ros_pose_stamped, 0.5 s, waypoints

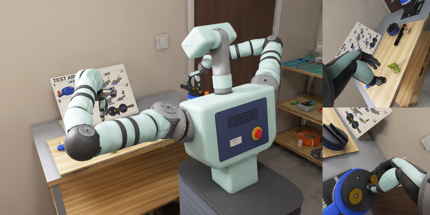R 540 -214 158, 1 0 -100, 95 30 1, 29, tips 13 19 104, 18 60 105, 3 60 105. L 341 360 229, 0 0 -100, -91 42 0, 32, tips 12 -17 105, 20 -62 106, 6 -62 105. Base. Camera -638 628 692, 80 -43 -41, -49 -87 -5
right_pose: {position: {x: 0.5396, y: -0.2144, z: 0.1578}, orientation: {x: 0.591, y: 0.806, z: 0.002, w: 0.004}}
right_gripper: {position: 0.0286}
right_thumb: {thumb_x: 0.0126, thumb_y: 0.0189, thumb_z: 0.1040}
right_index: {index_x: 0.0179, index_y: 0.0599, index_z: 0.1049}
right_middle: {middle_x: 0.0030, middle_y: 0.0604, middle_z: 0.1049}
left_pose: {position: {x: 0.3410, y: 0.3599, z: 0.2292}, orientation: {x: 0.536, y: -0.844, z: 0.002, w: 0.002}}
left_gripper: {position: 0.0325}
left_thumb: {thumb_x: 0.0123, thumb_y: -0.0166, thumb_z: 0.1051}
left_index: {index_x: 0.0203, index_y: -0.0617, index_z: 0.1056}
left_middle: {middle_x: 0.0055, middle_y: -0.0617, middle_z: 0.1054}
base: {forward: 0.0000, left: 0.0000, turn_left: 0.000}

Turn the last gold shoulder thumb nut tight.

right_pose: {position: {x: 0.5399, y: -0.2147, z: 0.1570}, orientation: {x: 0.592, y: 0.806, z: 0.002, w: 0.003}}
right_gripper: {position: 0.0047}
right_thumb: {thumb_x: 0.0137, thumb_y: 0.0337, thumb_z: 0.1012}
right_index: {index_x: 0.0178, index_y: 0.0503, index_z: 0.1031}
right_middle: {middle_x: 0.0033, middle_y: 0.0539, middle_z: 0.1039}
left_pose: {position: {x: 0.3410, y: 0.3595, z: 0.2288}, orientation: {x: 0.537, y: -0.844, z: 0.002, w: 0.002}}
left_gripper: {position: 0.0328}
left_thumb: {thumb_x: 0.0125, thumb_y: -0.0159, thumb_z: 0.1051}
left_middle: {middle_x: 0.0055, middle_y: -0.0619, middle_z: 0.1054}
base: {forward: 0.0001, left: -0.0006, turn_left: 0.000}
